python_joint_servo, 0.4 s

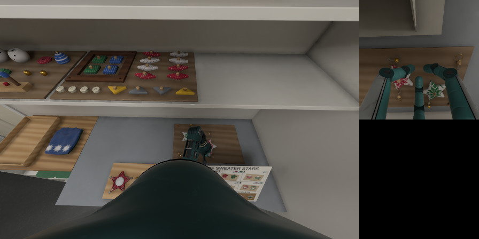R joints 14 8 91 -39 -108 -82, 375 -142 111, 0 1 -100, 53 85 1, 23, tips 0 -20 152, 17 10 152, -17 10 152. Torso joints 838. Base. Camera 101 0 922, 56 0 -83, 1 -100 0
arm.servo_j([0.247, 0.131, 1.587, -0.689, -1.887, -1.424])
arm.gripper.move(0.023)
arm.move_thumb(0.000, -0.020, 0.152)
arm.move_index(0.017, 0.010, 0.152)
arm.move_middle(-0.017, 0.010, 0.152)
torso.move(0.838)
base.move(0.000, 0.000, 0.000)

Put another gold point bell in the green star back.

arm.servo_j([0.457, 0.314, 1.165, -0.634, -1.777, -1.164])
